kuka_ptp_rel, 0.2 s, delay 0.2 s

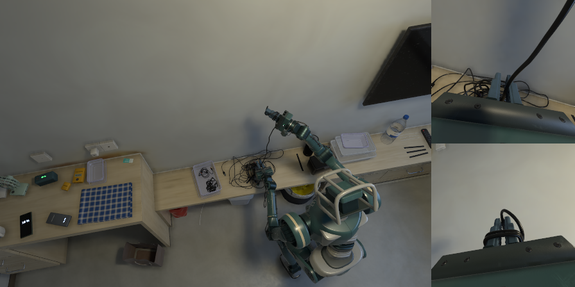R joints 89 -10 -29 78 16 -58 -58, 590 99 774, 84 52 17, -7 -20 98, 9. L joints 11 6 -24 93 -29 -28 39, 599 103 165, 97 -12 -21, -13 -99 0, 12. Torso joints 182. Base. Camera -151 631 1998, 48 -15 -86, -40 -91 -7

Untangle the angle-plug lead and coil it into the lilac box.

R: PTP_REL {A1 0.74, A2 0.05, A3 0.27, A4 -0.57, A5 0.47, A6 -0.11, A7 -0.23}
R: GRIP(0.0)
